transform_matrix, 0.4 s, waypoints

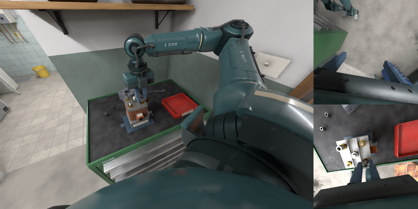R 394 -278 172, 0 0 -100, -28 -96 0, 20. L 351 415 275, 0 0 -100, 0 100 0, 110. Base. Head -46 42. Camera 88 -60 463, 52 -53 -67, -72 -70 0
right matrix: 0.959 -0.283 0.003 0.394 -0.283 -0.959 0.000 -0.278 0.003 0.000 -1.000 0.172; gripper: 0.020
left matrix: -1.000 0.000 0.000 0.351 0.000 1.000 0.000 0.415 0.000 0.000 -1.000 0.275; gripper: 0.110
base: 0.000 0.000 0.000
head: -0.800 0.730

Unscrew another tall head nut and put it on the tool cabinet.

right matrix: 0.530 -0.848 0.001 0.394 -0.848 -0.530 -0.001 -0.278 0.002 -0.001 -1.000 0.172; gripper: 0.009
left matrix: -1.000 0.000 0.000 0.351 0.000 1.000 0.000 0.416 0.000 0.000 -1.000 0.275
base: -0.001 0.000 0.000
head: -0.798 0.730
